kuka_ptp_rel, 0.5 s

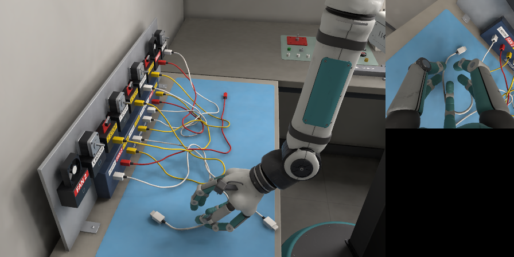R joints -28 63 107 49 -40 98, 629 172 61, 71 -16 -68, -41 -88 -22, 34, tips 0 -25 147, 24 -7 147, 15 20 146, -15 21 146, -24 -8 147. Torso joints 896. Camera 723 708 688, -10 -80 -59, -99 14 -1

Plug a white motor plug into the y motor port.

PTP_REL {A1 1.79, A2 5.22, A3 -16.98, A4 25.09, A5 2.70, A6 -19.14}
